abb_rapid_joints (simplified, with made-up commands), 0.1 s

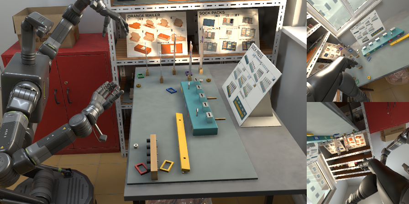R joints -13 69 33 127 -11 27 -26, 472 -286 246, 82 24 51, -12 96 -26, 96, tips 15 -12 123, 21 106 124, 4 106 125, -13 107 122, -28 104 102. L joints 149 35 -87 92 98 -97 58, 488 134 360, 0 0 -100, -100 0 0, 96, tips 15 12 123, 21 -106 124, 4 -106 125, -13 -107 122, -28 -104 102. Torso joints 147. Base. Camera 455 -1423 807, 12 87 -48, 99 -16 -4
T_ROB_R: MoveAbsJ [-12.8,68.6,33.1,126.7,-11.4,27.4,-25.6], v10, fine, tool0;
T_ROB_R: g_MoveTo 96.0;
T_ROB_R: Set_thumb [15.0,-12.1,123.1];
T_ROB_R: Set_index [21.1,105.7,124.2];
T_ROB_R: Set_middle [4.0,106.4,125.3];
T_ROB_R: Set_ring [-12.5,106.7,121.6];
T_ROB_R: Set_little [-28.2,104.4,102.2];
T_ROB_L: MoveAbsJ [148.7,34.7,-87.5,91.7,97.8,-97.5,57.7], v10, fine, tool0;
T_ROB_L: g_MoveTo 96.0;
T_ROB_L: Set_thumb [15.1,12.0,123.1];
T_ROB_L: Set_index [21.1,-105.6,124.2];
T_ROB_L: Set_middle [4.0,-106.2,125.3];
T_ROB_L: Set_ring [-12.5,-106.9,121.5];
T_ROB_L: Set_little [-28.1,-104.4,102.2];
Set_torso [147.3];
Set_base [0.0,0.0,0.0];

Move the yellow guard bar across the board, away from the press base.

T_ROB_R: MoveAbsJ [-22.3,67.7,41.2,125.8,-2.7,19.0,-16.0], v400, fine, tool0;
T_ROB_R: Set_thumb [14.9,-12.0,123.1];
T_ROB_R: Set_index [21.1,105.6,124.3];
T_ROB_R: Set_ring [-12.6,106.7,121.6];
T_ROB_R: Set_little [-28.2,104.3,102.2];
T_ROB_L: MoveAbsJ [148.6,34.8,-87.5,91.8,97.7,-97.4,57.7], v10, fine, tool0;
